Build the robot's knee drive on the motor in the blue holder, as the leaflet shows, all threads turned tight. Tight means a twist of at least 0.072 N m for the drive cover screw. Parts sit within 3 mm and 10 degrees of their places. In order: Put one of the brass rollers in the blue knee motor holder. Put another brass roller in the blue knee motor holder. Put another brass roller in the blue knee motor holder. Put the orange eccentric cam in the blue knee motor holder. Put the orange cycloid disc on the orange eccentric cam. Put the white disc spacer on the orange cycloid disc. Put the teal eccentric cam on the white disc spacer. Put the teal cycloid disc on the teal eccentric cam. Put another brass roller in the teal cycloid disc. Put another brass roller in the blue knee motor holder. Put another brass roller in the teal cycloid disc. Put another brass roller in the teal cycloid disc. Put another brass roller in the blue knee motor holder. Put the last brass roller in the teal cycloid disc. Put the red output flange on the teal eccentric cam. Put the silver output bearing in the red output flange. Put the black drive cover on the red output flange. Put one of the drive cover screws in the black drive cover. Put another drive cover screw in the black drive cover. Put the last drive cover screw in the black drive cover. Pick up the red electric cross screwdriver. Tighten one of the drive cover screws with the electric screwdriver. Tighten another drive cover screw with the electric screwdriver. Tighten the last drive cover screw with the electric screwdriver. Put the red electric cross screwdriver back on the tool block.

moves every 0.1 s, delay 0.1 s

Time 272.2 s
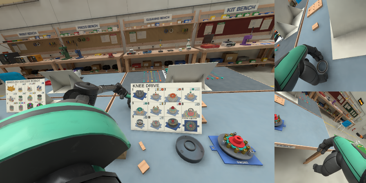C530 R638554219510598515556482581038t515520625i524573625m506574626r490540566l479539560e576536125 L480629418500600500404500474043t515482624i524424625m506424625r490460566l478461560e440548340 E555526

Lt500496500i500504500m500505500
Lt500501500i500504500m500505500
Lt500497499i499500500m500501499
Lt500492499i499502500m500502499r500500498l501500498
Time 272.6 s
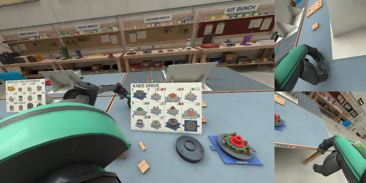C530 R638554219510598515556482581038t515520625i524573625m506574626r490540566l479539560e576536125 L480629418500600500404500474039t515481624i524428625m507427625r490460566l479461559e440548340 E555526

Lt501486498i499503500m500503499r500500497
Lt501488498i500504499m500505499l501500497
Lt501488498i500507499m500507498r500500497
Lr500500497l501500498
Li499507499l500500498
